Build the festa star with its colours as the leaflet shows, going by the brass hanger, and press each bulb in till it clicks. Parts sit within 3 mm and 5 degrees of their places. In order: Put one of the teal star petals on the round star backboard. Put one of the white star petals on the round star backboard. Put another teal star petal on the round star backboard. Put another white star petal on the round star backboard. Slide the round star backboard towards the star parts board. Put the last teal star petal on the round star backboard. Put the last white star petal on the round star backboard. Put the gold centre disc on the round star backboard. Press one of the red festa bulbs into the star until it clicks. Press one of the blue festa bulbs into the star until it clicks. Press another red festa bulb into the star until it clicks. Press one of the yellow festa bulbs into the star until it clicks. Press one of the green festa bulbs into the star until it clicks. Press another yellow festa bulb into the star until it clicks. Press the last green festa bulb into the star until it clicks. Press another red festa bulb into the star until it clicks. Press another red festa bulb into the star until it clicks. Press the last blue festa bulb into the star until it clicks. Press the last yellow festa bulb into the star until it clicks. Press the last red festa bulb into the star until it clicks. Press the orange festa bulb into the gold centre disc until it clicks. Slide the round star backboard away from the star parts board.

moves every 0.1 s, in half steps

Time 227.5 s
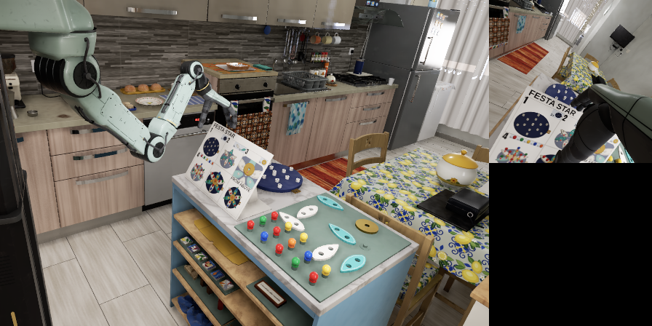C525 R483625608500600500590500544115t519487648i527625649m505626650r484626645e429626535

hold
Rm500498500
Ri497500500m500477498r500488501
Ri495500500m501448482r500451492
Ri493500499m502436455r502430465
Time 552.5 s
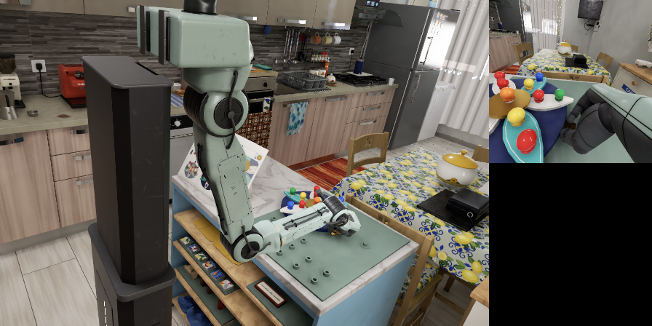C525 R610693532488589545594496533006t523540647i522576649m508554576r486551568e515652449

R500506500498506503500t499516494i502484494m500499503r500499502
R500504500t498495500i500501500m500498508r500498507
Rt497481501i498514501m500499508r500498509
Rt498479502i498517502m500500506
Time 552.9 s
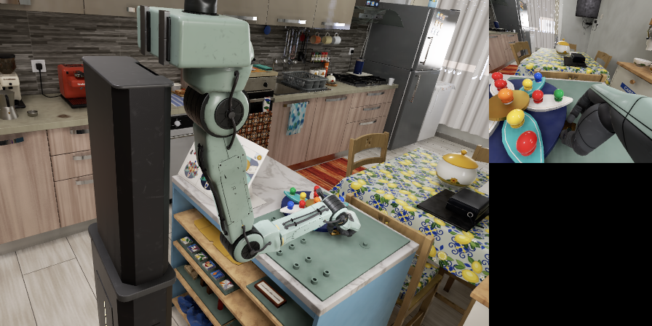C525 R610693532489589545595497530010t522537647i521579649m508552582r486549574e515652450

R499506502t497478501i498517501r500499506
Rt498489500i499505500m500500506
Rt500499500
R500504500i500498500
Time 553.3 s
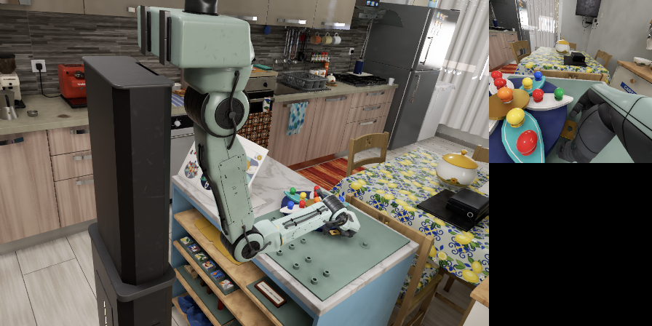C525 R610694532488589544595498530037t519517648i519594650m508552589r487548580e515652450

R500510500t500503500
R501512498t500502500
R501516498
R500516500t499503500
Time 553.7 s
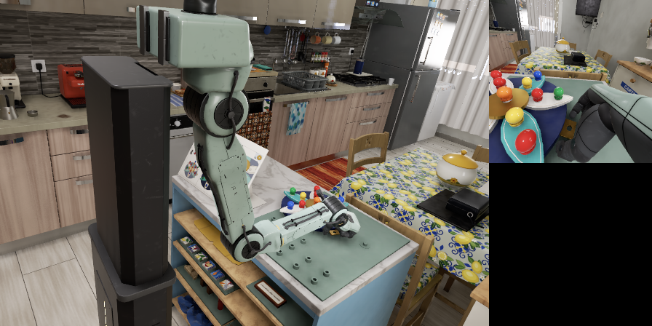C525 R610695532488589544595498530036t521518649i519593650m508552590r487548580e516652450

Rt498503500
Rt497503500
Rt497504500
Rt497503500i500498500
Rt498505500i500495500
hold
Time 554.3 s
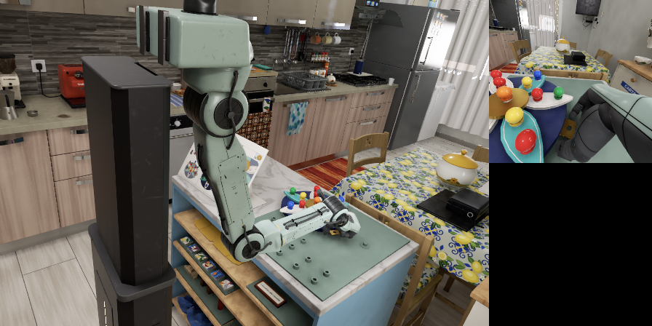C525 R610695532487589544595499530034t521519649i519590650m508552590r487548580e516652450

Ri500495500
Rt498505500i500495500
Ri500495500
Ri501495500
Rt498506500i500499500
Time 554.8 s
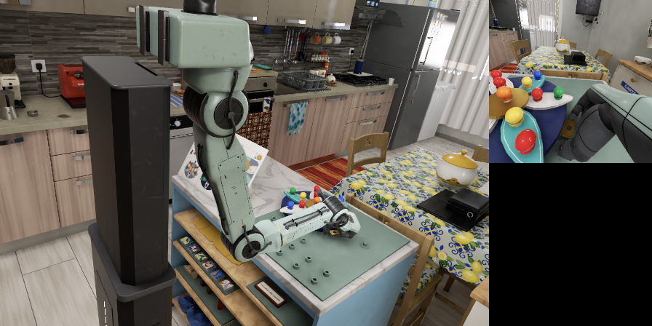C525 R610695531487589544595499530031t522519649i520586650m508552590r487548580e516652450

Ri500501500
Ri500501500
Rt498507500
hold
hold
Rt498508500
hold
Rt498508499
Rt498509499
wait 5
Rt498503499i500498499
Rt498510498i501492498m500500499r500500498
Rt499518497i502484497m500499496r500500496
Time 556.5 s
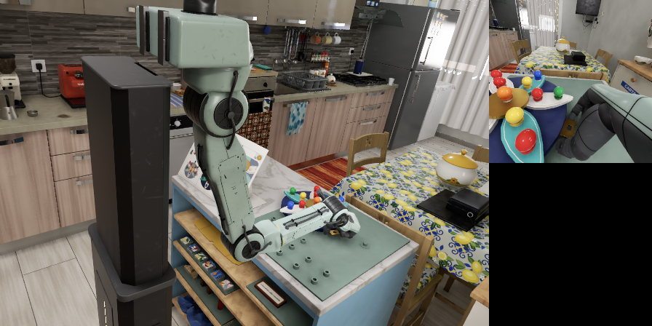C525 R610695532487589544595499530028t522521649i520585650m508552590r487548580e516652450

Rt499528494i503476494
Rt499524494i503477493m500500496r500500496
Rt498524494i503477493m500500496r500500497
Rm500500496r500500497
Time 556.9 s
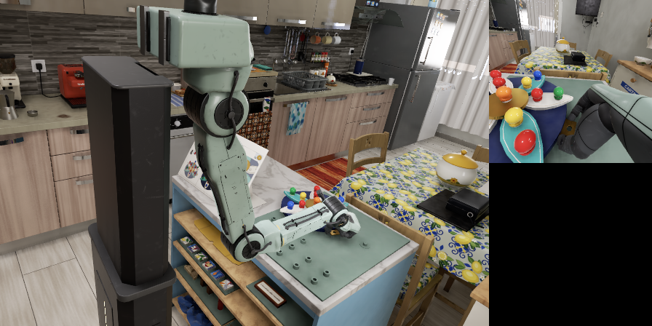C525 R610695532488589544595498530019t523528648i520581649m508552584r487548575e516652450

Rm500500496r500501497
Rm500500496r500501497
hold
Rm500500497r500501497
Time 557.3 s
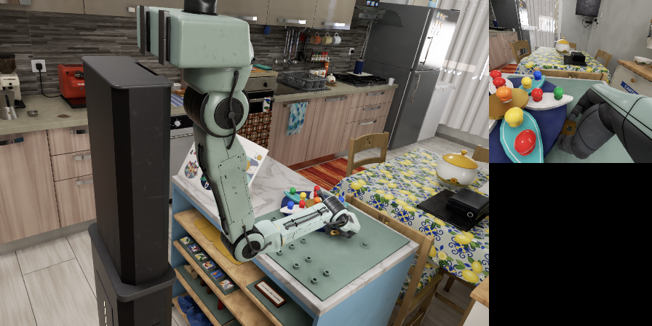C525 R610695532488589544595498530019t523528648i520581649m508552579r487549571e516652450

hold
R497508501m500501498r500501498
R497502501r500501498
R498496499
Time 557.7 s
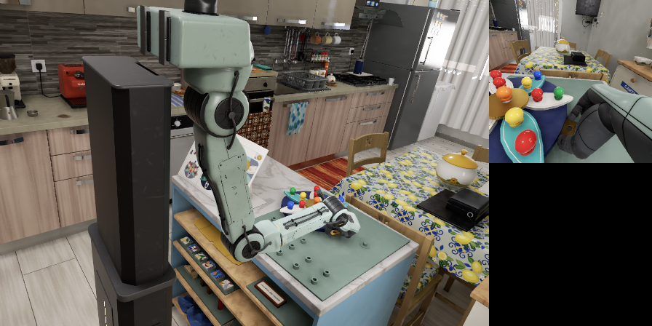C525 R610695532488589544595498530020t522529648i520581649m508553577r486551568e516652450

R498490499t500523494i504476493m500501499r500501499
R498488499
R498496499t500517495
Ri503482494
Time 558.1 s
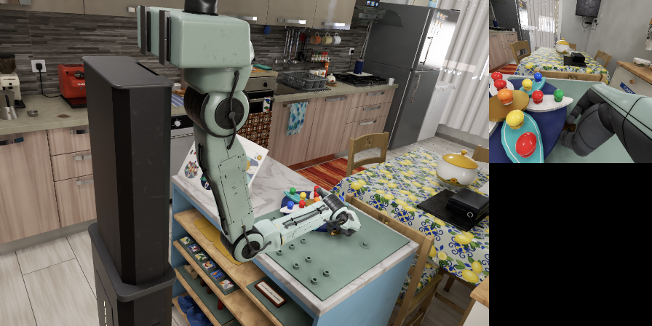C525 R610693532488589544595498530008t522537647i521575648m508554576r486551567e516652450

hold
Ri503482494
hold
R500496500
R500492500
R500488500
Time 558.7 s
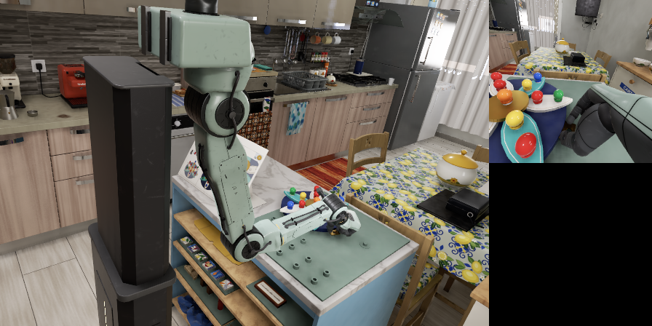C525 R610693532488589544595498530008t522537647i521574649m508554576r486551567e516652450

R498486499500500500500
R498488499
R500490500
R500490500
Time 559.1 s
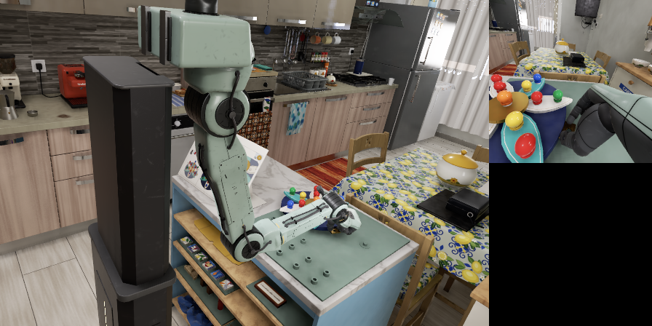C525 R610691532489589544596498530009t522536647i521574649m508554576r486551567e516652450

hold
R498494499
hold
hold
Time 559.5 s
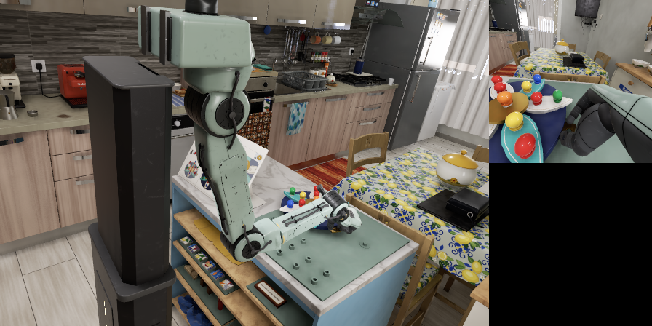C525 R610690532489589544595497530009t522536647i521574649m508554576r486551567e516652450

R498498503
R497498508500498500500
R497496512
R498496518500498500500
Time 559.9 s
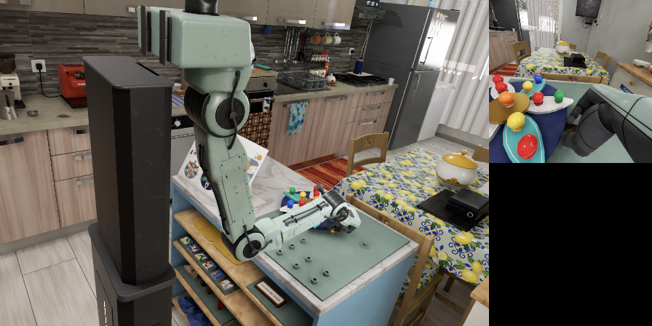C525 R610690533488589544595498530009t518536647i521575649m508554576r486551567e516652450

R496496521
R494498523500496500500
R494498523
R494496523
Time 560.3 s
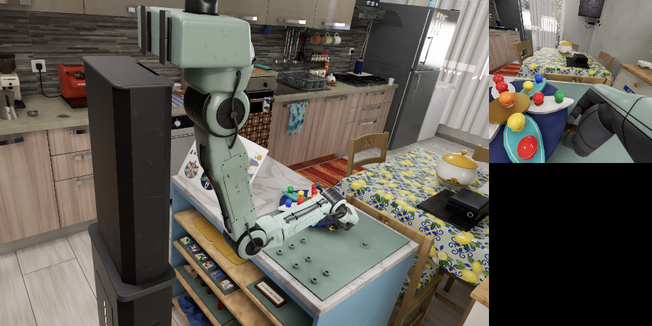C525 R609690538488589543595498532009t519536647i521574649m508554576r486551567e517651452

R496496521502498501500
R497496519502496501500
R496498517
R496498514
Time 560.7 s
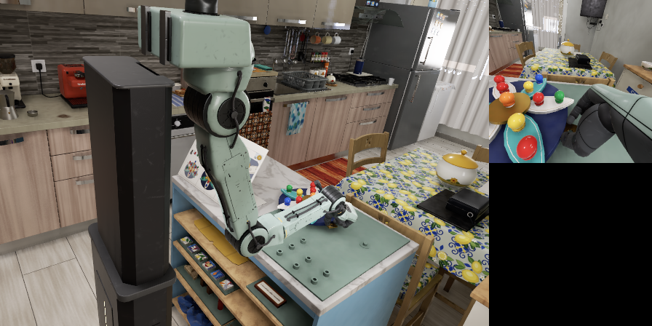C525 R609690541487589543594498533009t518536647i521574649m508554576r486551567e518650454

hold
hold
hold
R496498509
R496498517500498500500
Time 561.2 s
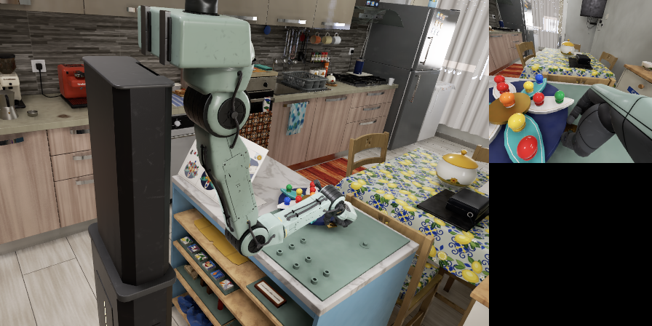C525 R608690542487589543594498533009t518536647i521574649m508554576r486551567e519650454

R495498526500496500500
R493498532502494501500
R492496538503494499500
R491498542500494500500
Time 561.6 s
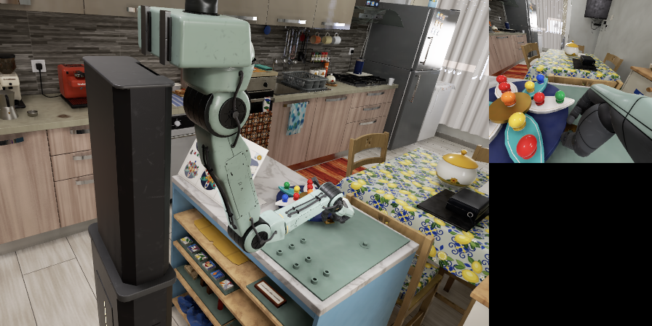C525 R607690549485589543593498537009t519536647i521574649m508554576r486551567e520649457

R489498548500494500500
R488498550500494500500
R486498550500494500500t503520494i503483494
R488500547500494500500i501491497
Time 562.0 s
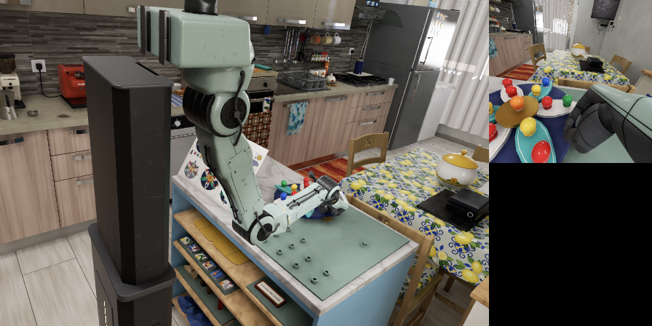C525 R604690560483589542591498541000t521548644i524562645m508554576r486551567e523647463

R488504547500494500500t499488504i497514505m500499514r500497513
R488502547500492500500t499491504i498511505
R487502544500494500500t499495504i498507504
R500500500500500500500t499501502i499503502
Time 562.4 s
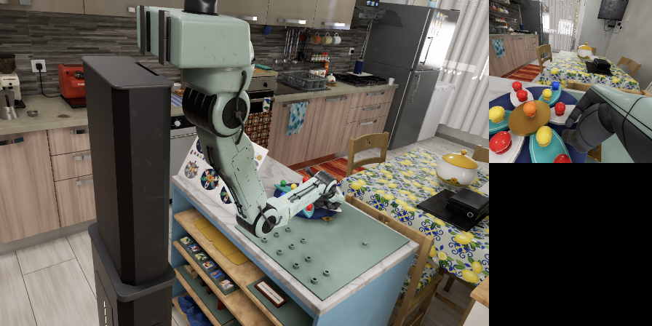C525 R602689569481589541589498545000t519542648i522565648m508553590r487548580e526644468

Rt500504501i499503502
R504506491t500505500i500500501
Rt499505500
Rt499506500i501496501
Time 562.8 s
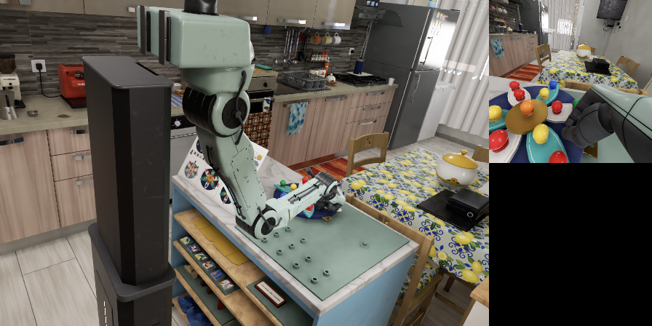C525 R603689567482589541589498545000t521546649i522567650m508553590r486548580e525645467

Ri500496501
Ri500495499
Rt500512496i502488496m500500498r500500498
Rt499505499i501496499m500500496r500500497
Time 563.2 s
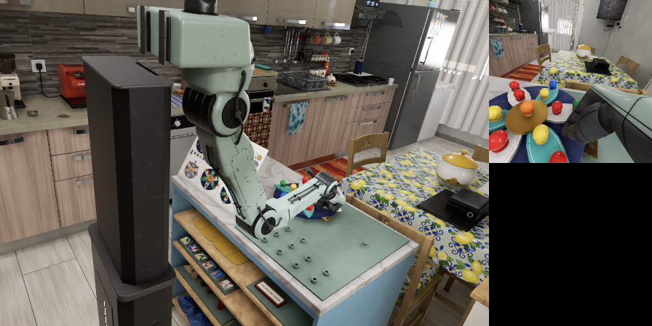C525 R603689567482589541589498545000t521548650i523561650m508553589r486549579e525645467

Rt499503499i500501500m500500498r500500498
Rt499502499m500500501r500500501
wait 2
Rt498504499i500499500
hold
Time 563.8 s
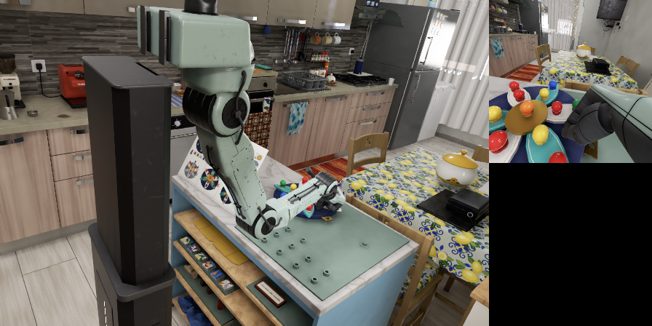C525 R603689567482589541589498545000t521547649i523562650m508553589r486549579e525645467

Rt499511496i501493497m500500499r500500499
Rt500516494i503486495m500500497r500500497
Rt501523490i504479491m500500496r500500496
Rt500516493i503485494m500500496
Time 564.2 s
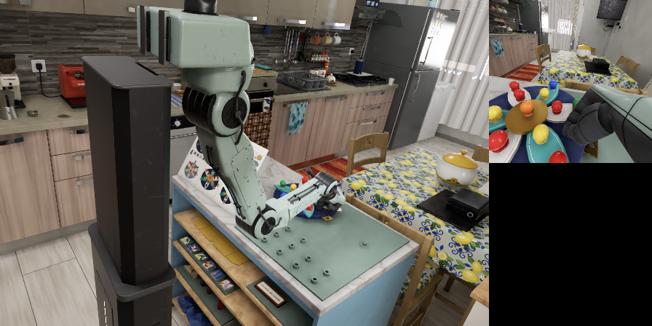C525 R603689567482589541589498545000t521550648i523563650m508553586r486549576e525645467

Rt500510496i502491496m500500497r500500497
R503502492t499502498i501498499m500500499r500500499
R506498484t498485500i498514501m500499503r500500502
R509494475t498473500i498524501m500500506r500500505
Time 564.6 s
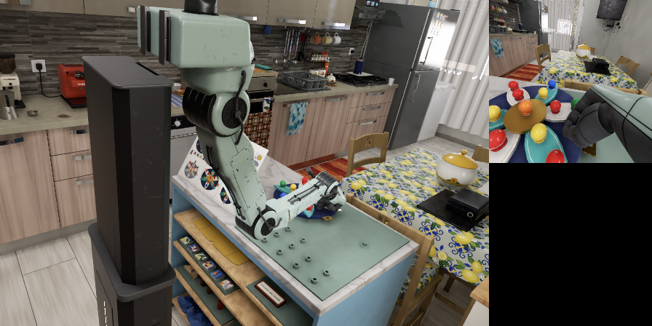C525 R603689565482589541589498545000t520547647i523565650m508553584r487549575e525645466

R514492468t499471500i497528500r500500505
R516494465500504500500t500482500i497518499
R514498464500508500500t500493500
R512504465502506501500t500499501i499501500
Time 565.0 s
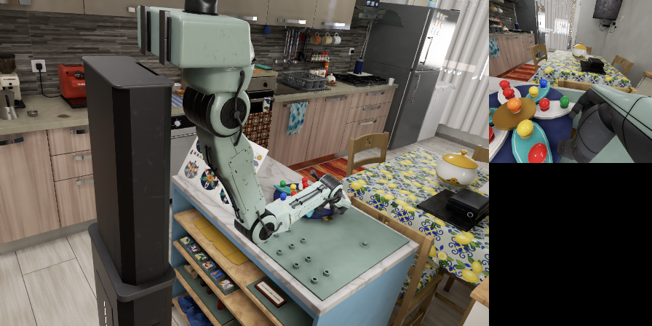C525 R606688558483589542591498542034t519519648i520593650m508553589r487549580e524647463

R511506469
R509508479t500501500i500499500
R505510489t500501500
R503512495t500501500
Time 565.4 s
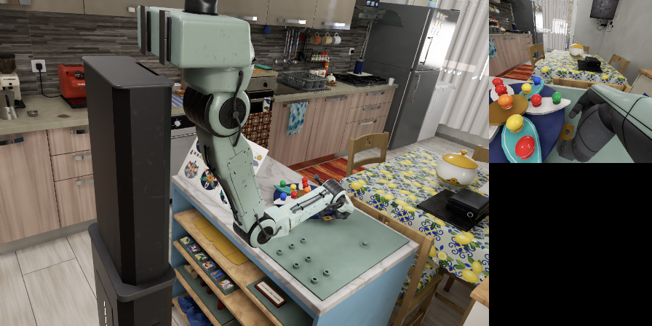C525 R608690553483589543591498541033t519520648i520592650m508553589r487549580e524647460

R501512498t500501500
R500512500t500501500i499499499
R500510500
R500510500i500499500
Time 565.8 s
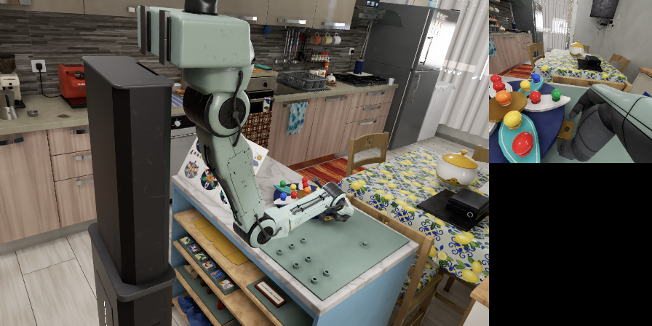C525 R608692553483589542591498541032t519521649i519591650m508553589r487549580e524647460

R500510500
R499508502
R499508502
hold
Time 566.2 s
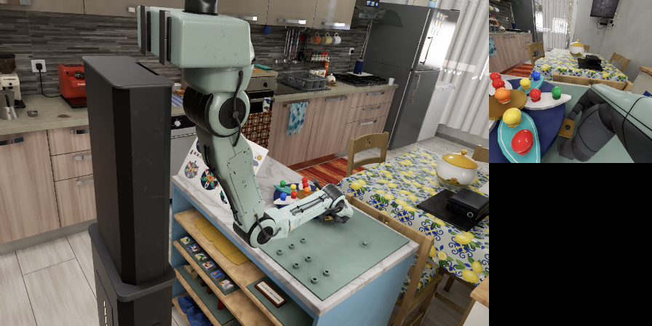C525 R608694553483589542591498541032t519521649i520590650m508553589r487549580e524647460

hold
hold
R497500505
R493500510
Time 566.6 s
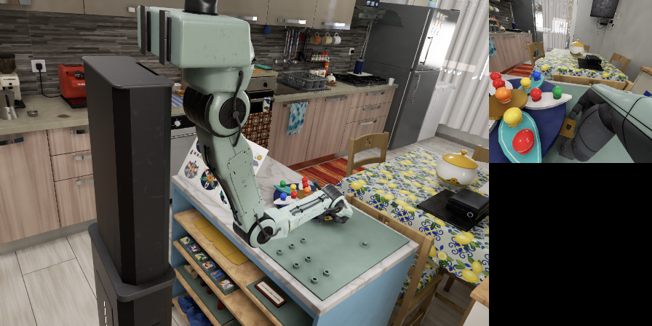C525 R608694554483589542591498541032t519521649i520590650m508553589r487549580e524647460

R494500513
R494500516
R493500517
R494500520500498500500
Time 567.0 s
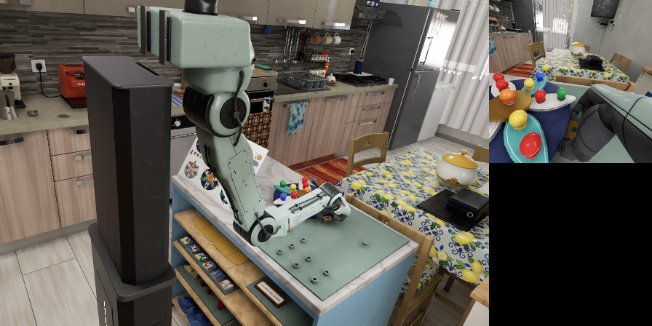C525 R607694557483589542591498541032t517521648i519591650m508553589r487549580e524647462

R491502528
R487502534500498500500t503501501
R484502538500496500500t505500501
R483504539500496500500t506500501
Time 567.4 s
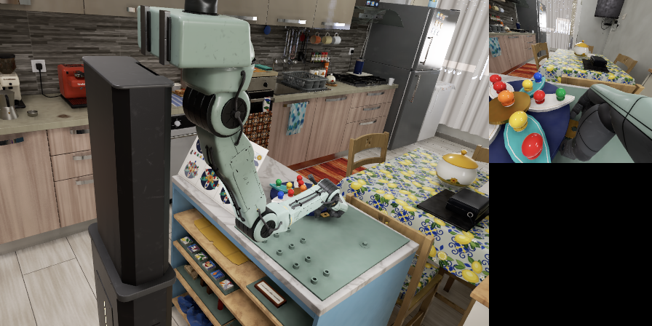C525 R605694563482589541590498544031t516522649i519591650m508553589r487549580e525645465

R483504539501496498500t507500501
R483504539
R486506536500498500500t508499500
R485506533
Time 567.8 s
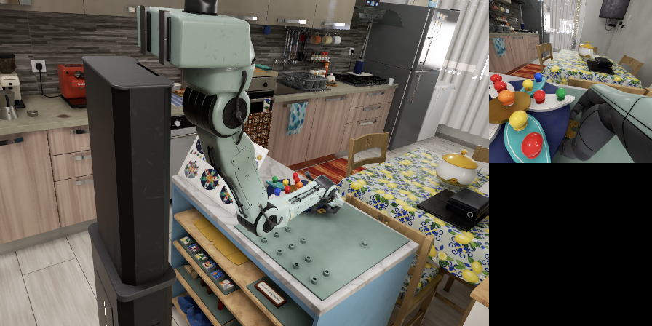C525 R602694570481589541589498546031t517522649i520591650m508553589r487549580e526644469

R486506532t509499500
R488504528502500501500
R491504518t509501501
R494504508501500498500
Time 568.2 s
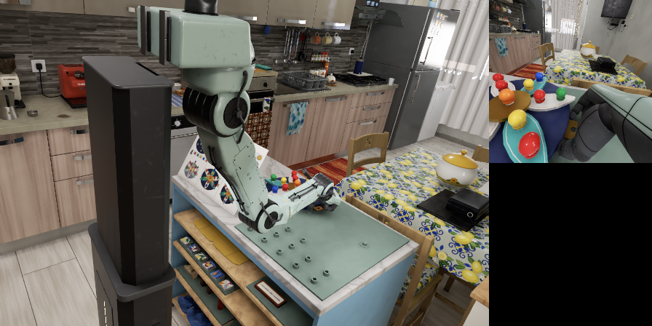C525 R601694574480589541588498547033t519520649i520590650m508553589r487549580e527643471

Rt508502500
R496504507
hold
R494502513t507502500
R491502518500500500500
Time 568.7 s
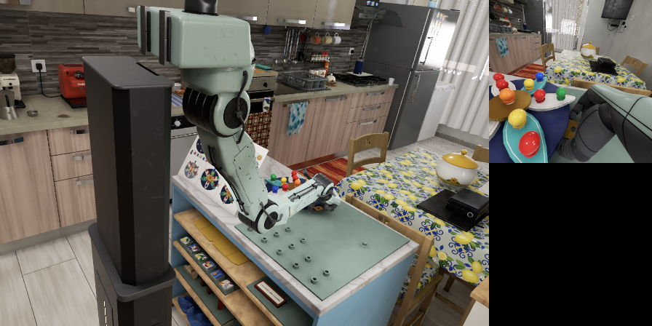C525 R600695574480589541588498547032t519520648i520590650m508553589r487549580e527643471

R487504523500498500500
R486504529
R486504532t506503501
R485504533502500501500
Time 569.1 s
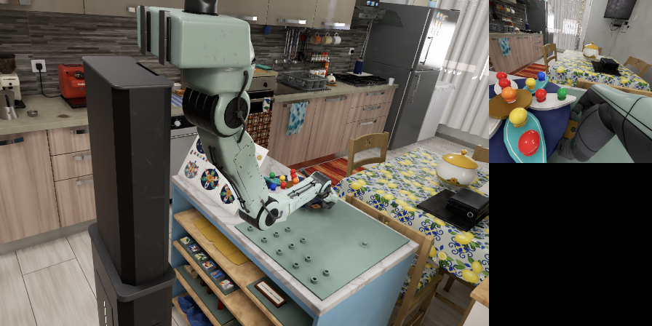C525 R598695578480589540587498549032t520520649i519590650m508553589r487549580e527641474

R484504535502498501500
R483504537t505503500
R480504537501498498500
R481504535
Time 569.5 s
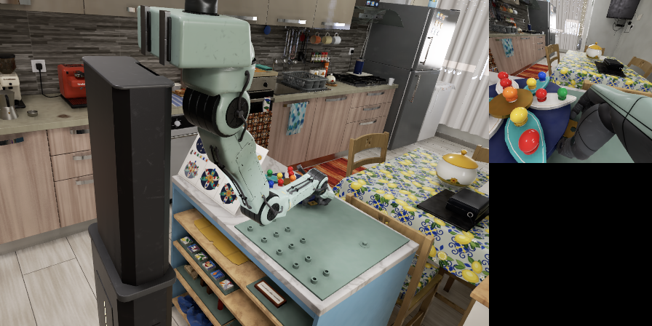C525 R595695584479589540586498550031t521522649i519591650m508553589r487549580e528639478

R482504534
R483504529500498500500t504502500
R484504528
R486502524503500499500t503501499
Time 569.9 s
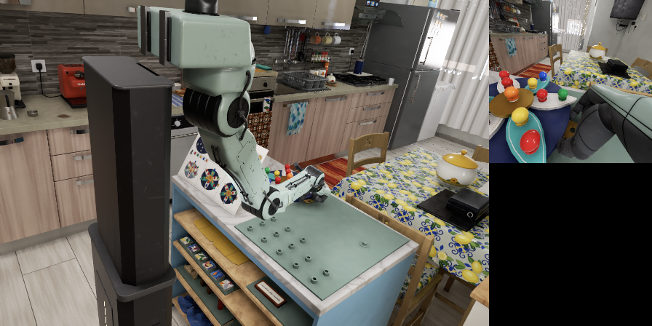C525 R593695590478589539586498552031t521523649i519592650m508553589r487549580e528637482

R490502515
hold
Rt502500500i501498499
hold
